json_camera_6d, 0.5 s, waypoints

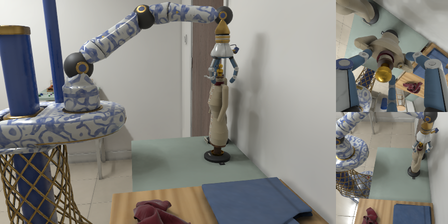R 223 -138 1150, 2 96 27, 15 26 -95, 80, tips 0 -58 147, 38 22 147, -37 22 147. Base. Camera 533, -2 -97 -26
{"arm": {"position": [0.223, -0.138, 1.150], "rotation": [0.989, -0.054, 0.138, 0.148, 0.261, -0.954], "gripper": 0.080, "thumb": [0.000, -0.058, 0.147], "index": [0.038, 0.022, 0.147], "middle": [-0.037, 0.022, 0.147]}, "base": [0.000, 0.000, 0.000]}

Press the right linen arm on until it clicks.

{"arm": {"position": [0.223, -0.125, 1.153], "rotation": [0.989, -0.054, 0.138, 0.148, 0.262, -0.954], "gripper": 0.081, "thumb": [0.000, -0.059, 0.147], "index": [0.037, 0.022, 0.147], "middle": [-0.037, 0.022, 0.147]}, "base": [0.000, 0.000, 0.000]}
